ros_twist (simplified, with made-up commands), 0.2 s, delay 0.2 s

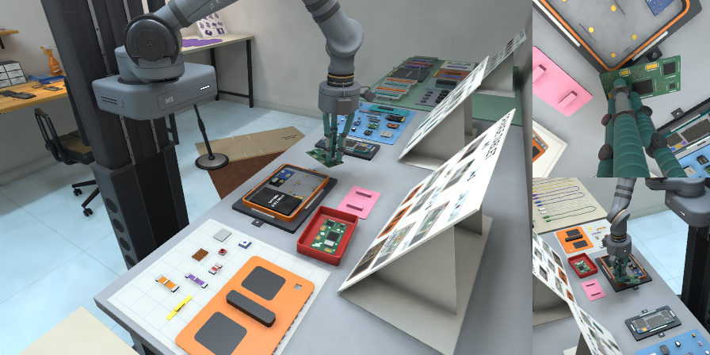R 519 208 80, 1 1 -100, -100 -5 -1, 17. Base. Camera 800 -539 488, -48 71 -52, 83 55 -2

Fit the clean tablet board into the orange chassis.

twist: {linear: {x: -0.046, y: -0.159, z: -0.028}, angular: {x: -0.04, y: 0.00, z: -1.55}}
gripper: {position: 0.000}
cmd_vel: {linear: {x: 0.000, y: 0.000}, angular: {z: 0.00}}
